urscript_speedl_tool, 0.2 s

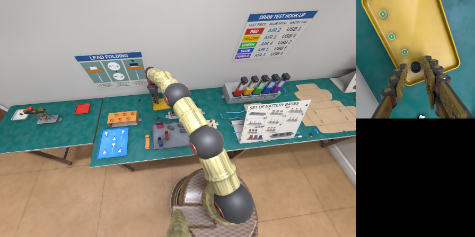R -177 883 703, 0 100 0, -18 -1 -98, 29. Base. Camera 930, 0 86 51, 100 0 0

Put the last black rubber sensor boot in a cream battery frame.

speedl(in_tool([-0.001, -0.003, 0.044, -0.01, 0.01, -0.01]), a=5)
rq_move(199)
set_base([0.000, 0.000, 0.00])
